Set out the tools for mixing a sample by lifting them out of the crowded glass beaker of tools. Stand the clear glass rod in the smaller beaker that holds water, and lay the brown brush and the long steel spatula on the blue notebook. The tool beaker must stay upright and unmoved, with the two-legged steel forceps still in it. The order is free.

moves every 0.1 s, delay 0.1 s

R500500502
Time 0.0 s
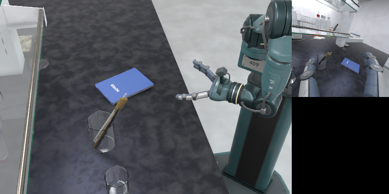C541 R531660446413507549545470584106t500437622i510562623m490562623e581599425

R500502502
R500507501e500508500
R499515501e500515501
R499521502e499521500
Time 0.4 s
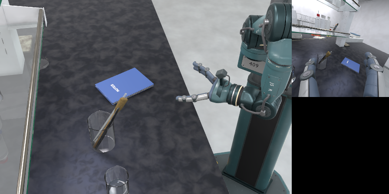C541 R531663446413507549545469584106t500437622i510562623m490562623e581601425

R500524502e500524496
R500523502e500523497
R500521501e500522500
R500521502e500521501
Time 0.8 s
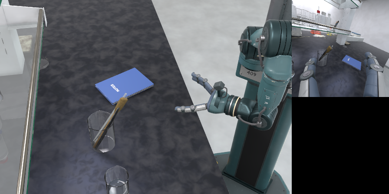C541 R531674446413507549545469584106t500437622i510562623m490562623e581611424

R500520502e500521501
R500519502e500519500
R499518501e500518500
R499518501e500518501
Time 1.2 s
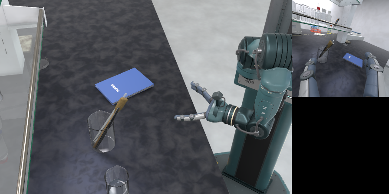C541 R531683446413507549545469584106t500437622i510562623m490562623e581620424

R500515502e500516504
R500508502e500509504
Re500503501
hold
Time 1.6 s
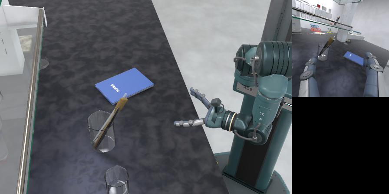C541 R531688446413507549545469584106t500437622i510562623m490562623e581627426

hold
hold
hold
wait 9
R497498504493502500500t500508500i500492500m500492500
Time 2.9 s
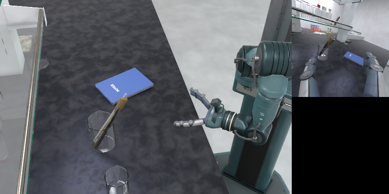C541 R531688446413507549545469584106t500437622i510562623m490562623e581627425

R493497506485505499500t500512500i500488500m500488500
R489496509478508498500t500511500i500489500m500489500
R487495512473510498500t500509499i500490499m500490499
R486494513470511498500t500507500i500490498m500490498
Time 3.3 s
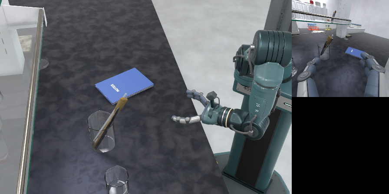C541 R528687448417519553551486585090t500447623i510551624m490551624e578621432

R486494512469512498500t500506499i500489494m500489494
R486494512470512498500t500506498i500488489m500488489
R486495512470512498500t500506496i500488488m500488488
R486495513470513498500t500507493i500489491m500489491
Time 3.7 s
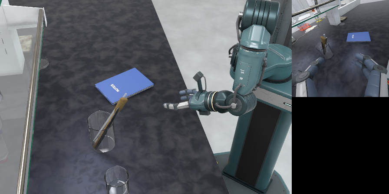C541 R522685452428546552566521572067t500455622i510537618m490537618e573610452

R486495512470515498500t500509490i500490495m500490495
R486496512471516498500t500512489i500490498m500490498
R486496511472516498500i500488500m500488500
R487496511472516497500t500507496i500489500m500489500
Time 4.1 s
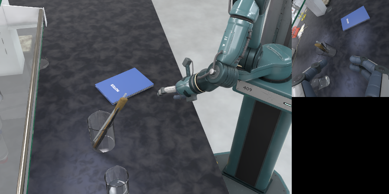C541 R516684457441570540580545540043t500467612i510524609m490524609e572605471

R488496511472517497500t500505499i500495500m500495500
R488497511473518496500t500505501i500496500m500496500
R488497510473519495500t500510501
R488498510474519495500t500507500i500498500m500498500
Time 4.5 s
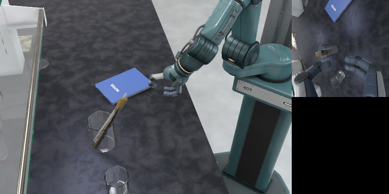C541 R511683461453586520587548496026t500475608i510515609m490515609e573604483

R488498509474519494500t500506500
R488498509474519493500t500505500
R489498509474519493500t500505500
R489499508475519492500t500502498i500497499m500497499
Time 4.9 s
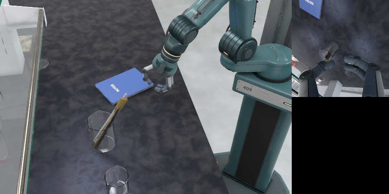C541 R505682465464593496584530454016t500483609i510514609m490514609e570604492

R489500507475520490500t500502500i500499500m500499500
R490500507475519489500t500501500
R490500507475519488500i500501500m500501500
R490500506475519487500
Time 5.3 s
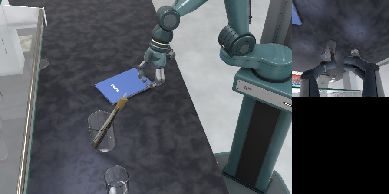C541 R500682468473592470567495426012t500486608i510512609m490512609e565605500

R489501505476518486500
R489502505476517484500
R490502504476516483500
R490502504477515482500
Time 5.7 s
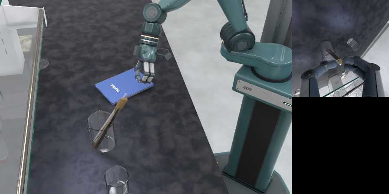C541 R495682470481581444539454420012t500486608i510513609m490513609e556609506

R490503503477514481500
R490504502478513479500
R490504502479511478500
R490505501479509477500
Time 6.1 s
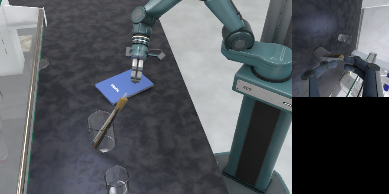C541 R490684471488562423503422437013t500486608i510513609m490513609e544616512

R490506500480507475500
R491506499482505473500
R491507498483504472500
R491508497485502471500
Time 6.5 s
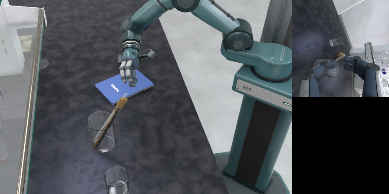C541 R485686471499539408464414464013t500486608i510513609m490513609e532629516

R492508496487499471500
R492508496488497472500
R492508495490496473500
R495507496493496479500
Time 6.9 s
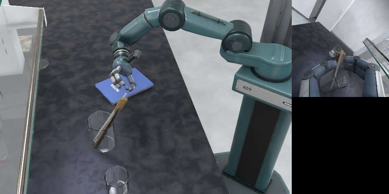C541 R481689470512517402429433479013t500486608i510513609m490513609e522648517

R497504497495498486500
R499501499497499493500
R501500499499500498500
hold
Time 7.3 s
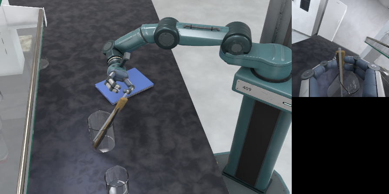C541 R479691468520506402416450480013t500486608i510513609m490513609e520663515

hold
hold
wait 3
R502499500
R503498500
